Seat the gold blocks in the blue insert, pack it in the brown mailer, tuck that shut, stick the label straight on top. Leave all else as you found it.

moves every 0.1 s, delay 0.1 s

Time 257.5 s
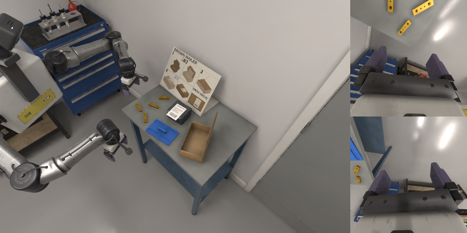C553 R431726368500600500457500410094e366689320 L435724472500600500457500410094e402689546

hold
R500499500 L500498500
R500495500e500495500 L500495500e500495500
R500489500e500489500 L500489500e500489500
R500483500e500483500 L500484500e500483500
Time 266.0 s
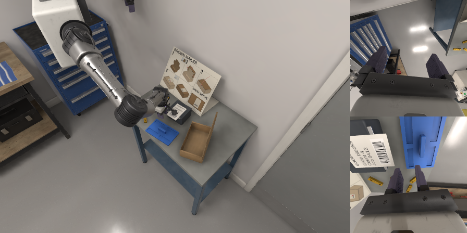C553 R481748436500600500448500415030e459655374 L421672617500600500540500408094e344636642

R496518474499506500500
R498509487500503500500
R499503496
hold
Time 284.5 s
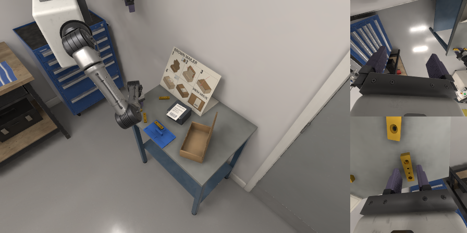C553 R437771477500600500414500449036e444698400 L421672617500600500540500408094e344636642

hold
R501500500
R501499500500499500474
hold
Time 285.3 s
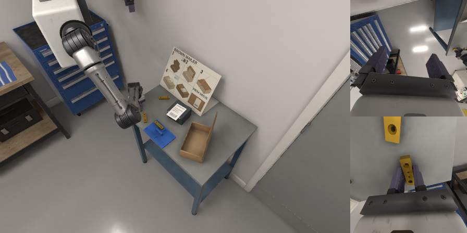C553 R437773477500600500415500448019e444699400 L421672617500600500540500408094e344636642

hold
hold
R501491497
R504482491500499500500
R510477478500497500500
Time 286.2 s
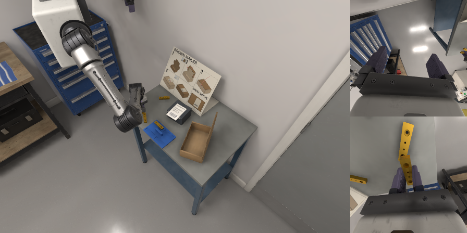C553 R444762461500600500418500442018e448687388 L422672617500600500540500408094e344636642

R521497454500494500500
R521502453500495500500
R521506453500495500500
R520511455500494500500
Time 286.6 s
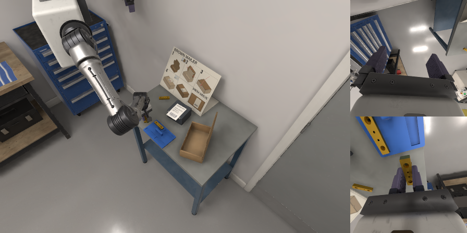C553 R453761442500600500423500436018e448672374 L421672617500600500540500408094e344636642

R519514459499495500500
R513516470499496500500
R508515482e502498500
R503509493
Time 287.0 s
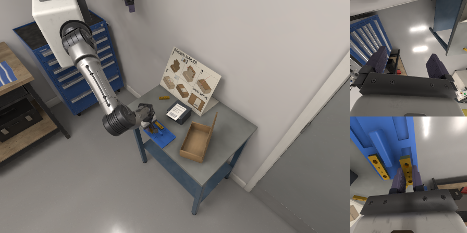C553 R460767427500600500428500431018e446664369 L421672617500600500540500408094e344636642

hold
R500500500500500500500
hold
R500501500
R499504500
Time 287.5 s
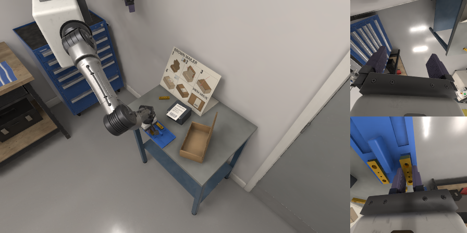C553 R461768426500600500428500430018e447664369 L421672617500600500540500408094e344636642

R499508500
R499509501
R500508501
hold
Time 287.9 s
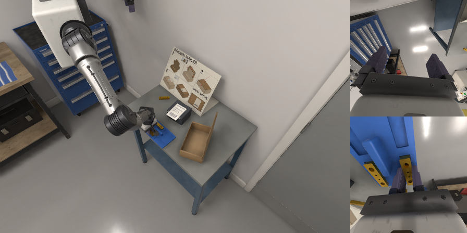C553 R460772426500600500428500431018e447666370 L421672617500600500540500408094e344636642

hold
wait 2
R500500500500500500510
R500500500500500500509
hold
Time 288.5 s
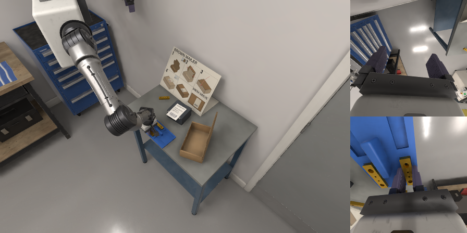C553 R461772426500600500428500431018e447667371 L421672617500600500540500408094e344636642

hold
hold
hold
R500494500
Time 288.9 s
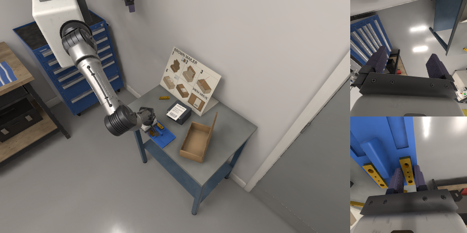C553 R461772426500600500428500431027e447667371 L421672617500600500540500408094e344636642

R500483500
R503477510500497500509
R508478528500491500500
R512484544500486500500
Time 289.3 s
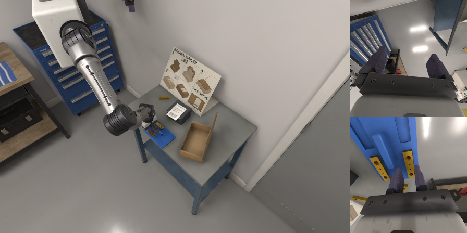C553 R461765428500600500430500428027e447664369 L421672617500600500540500408094e344636642

R514490552500483500500
R515494554500482500500e521522532
R515496554500482500500e523521536
R516496554500482500500
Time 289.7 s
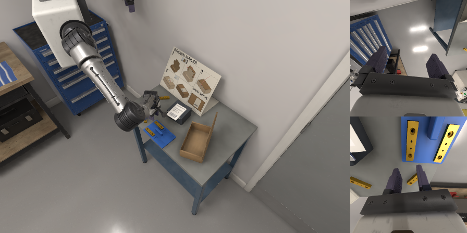C553 R467761450500600500450500413036e454672379 L421672617500600500540500408094e344636642

R515495554500482500500
R515495554500482500500
R515495554500482500500
R515495554500482500500
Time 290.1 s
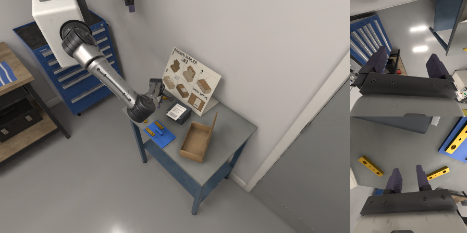C553 R473759473500600500475500403036e463680397 L421672617500600500540500408094e344636642

R514495554500483500500e519506548
R513496547500485500500
R510496537500488500500
R506498522500492500500
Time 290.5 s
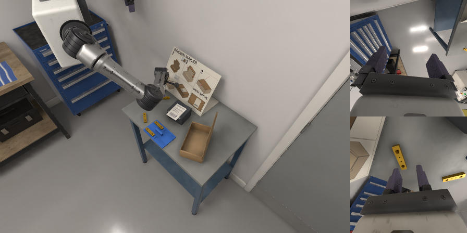C553 R479757495500600499499499400036e470683417 L422671618500600500540500408094e344636642

R502499509
hold
hold
hold
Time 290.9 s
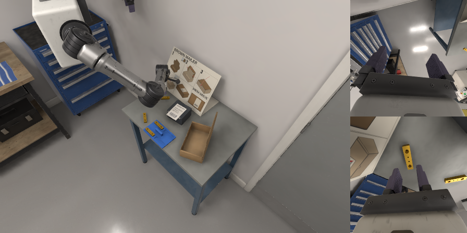C553 R480757499500600499504499400036e472683422 L421672617500600500540500408094e344636642

R500510500
R501521500
R500531500
R500533500
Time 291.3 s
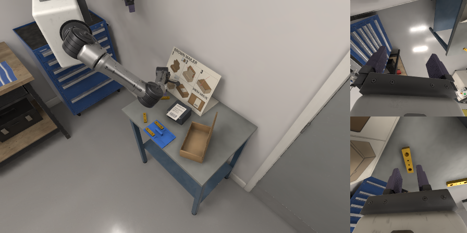C553 R480763499500600499504499400036e471685423 L421672617500600500540500408094e344636642

R500527499
R500518499
R500509500
hold
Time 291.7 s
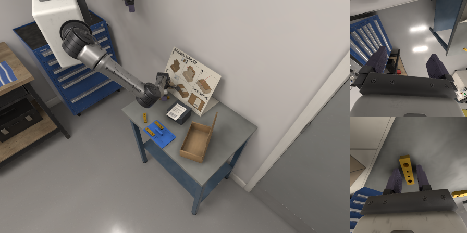C553 R480773498500600499504499400036e467690427 L421672617500600500540500408094e344636642

hold
R501499500501500500474
hold
hold
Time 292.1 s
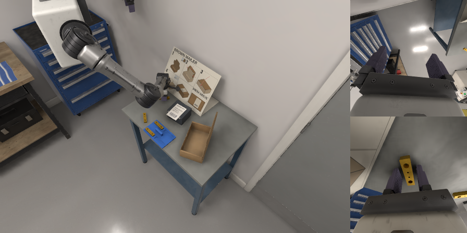C553 R480773499500600500504500400036e467690427 L421672617500600500540500408094e344636642

hold
hold
hold
hold
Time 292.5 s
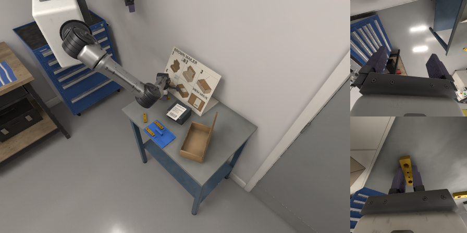C553 R480773499500600500504500400018e467690427 L421672617500600500540500408094e344636642

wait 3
R497491495500501500500e504494493
R493482488500503500500
R485480475500508500500
R477483462499512500500
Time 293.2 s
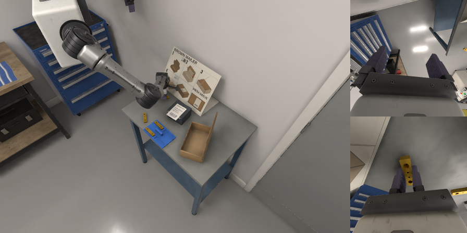C553 R479769496500600501502501400018e468688423 L421671617500600500540500408094e344636642

R475484454499515500500
R479485451500515500500
R486489449500515501500e487482452
R491492447500516501500e487478454
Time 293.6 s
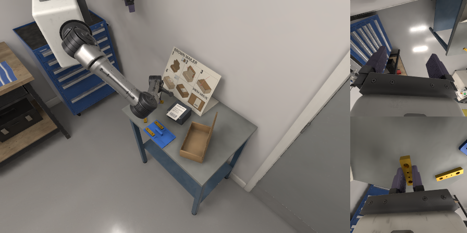C553 R470762478501600500482500402018e463684403 L421672617500600500540500408094e344636642

R497495445500516500500e486476456
R503498445500515500500
R511502446500515500500
R518504449500515500500
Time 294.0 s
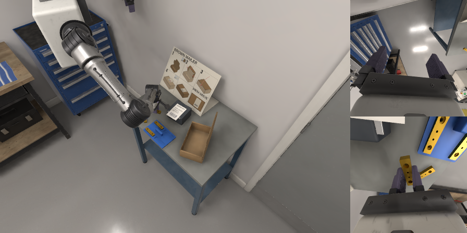C553 R468760455500600500460500408018e458674385 L421672617500600500540500408094e344637642

R524506451500515500500
R529508454500515500500
R533510458500515500500
R534511463500514500500
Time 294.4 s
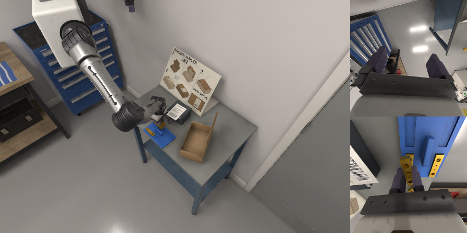C553 R478762434500600500441500420018e453666375 L421672617500600500540500408094e344636642

R526513473499510500500e503499502
R516513484499506499500
R508509494500503499500
hold
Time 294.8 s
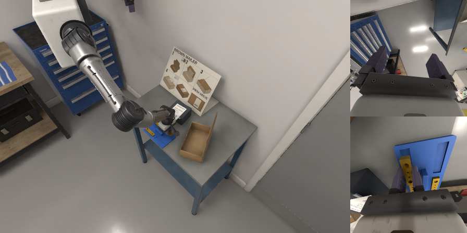C553 R489768422500600500429500430018e454665375 L422672617500600500540500408094e344636642

hold
hold
R499504500
R499508500
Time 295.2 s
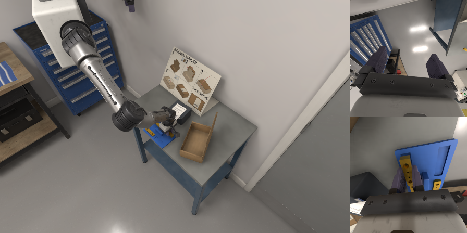C553 R490769422500600500428500431018e454666375 L421672617500600500540500408094e344636642

R500509500
R500508500
R500505500
hold
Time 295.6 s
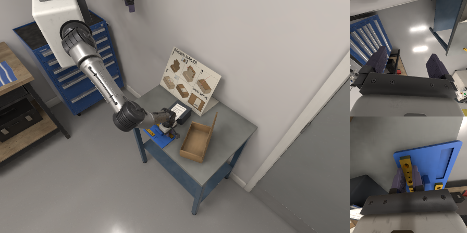C553 R490772422500600500428500431018e454668377 L421672617500600500540500408094e344636642

hold
R500500500500501500510
R500500500500501500509
hold
hold
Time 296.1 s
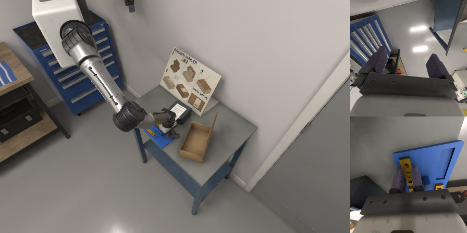C553 R490772422500600500428500431018e454668377 L421672617500600500540500408094e344636642

hold
hold
R500494500
R500483500
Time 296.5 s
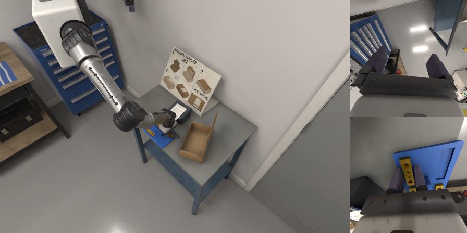C553 R490772422500600500428500431027e454668377 L421672617500600500540500408094e344636642

R493476506500503500509
R478477518500509500500
R465482529500514501500
R459488535500517501500
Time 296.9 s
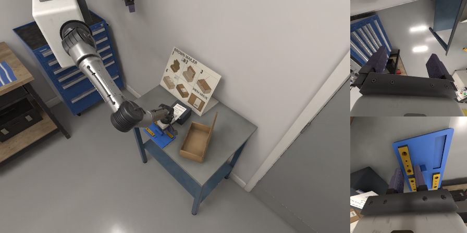C553 R486764425500600500424500435027e453664373 L422672617500600500540500408094e344636642

R457492535500518500500
R456494536500518500500e496515506
R457494536500518500500e497518509
R458493536500518500500e496521511
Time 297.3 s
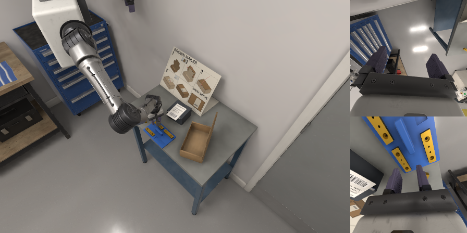C553 R468760440500600500410500457036e451668374 L421672617500600500540500408094e344636642

R462494531500516500500e492523511
R470495525500512500500e488523509
R482497515500508501500e489518505
R492499506
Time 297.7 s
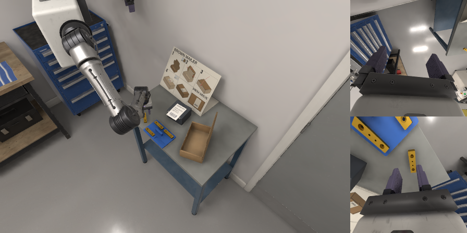C553 R452757453501600500402500478036e447677378 L421672617500600500540500408094e344636642

R499500501500501500500
hold
hold
R500510500e493507502
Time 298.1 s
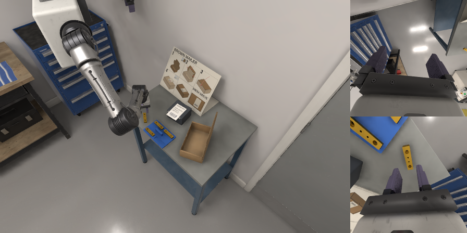C553 R450757454500600500402500482036e446680379 L421672617500600500540500408094e344637642

R500521500e486515504
R499530501e481521506
R500533500e478523508
R501528500e481519507
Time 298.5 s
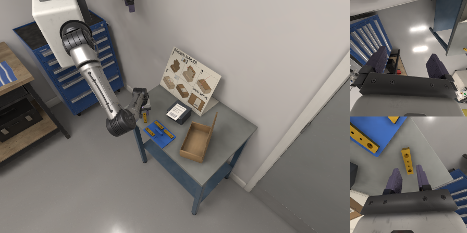C553 R450764455500600500402500482036e441685380 L421672617500600500540500408094e344636642

R500519500e487512505
hold
R500502499
R501500500
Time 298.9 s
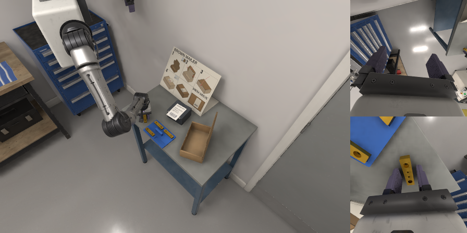C553 R450773455500600500402500482036e435691383 L421672617500600500540500408094e344636642

R500500500500500500474
hold
hold
hold
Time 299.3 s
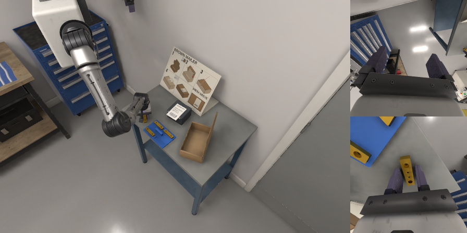C553 R450773454500600500402500482027e435691383 L421672617500600500540500408094e344636642

hold
hold
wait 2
R501490499500499500500
R503480496500498500500
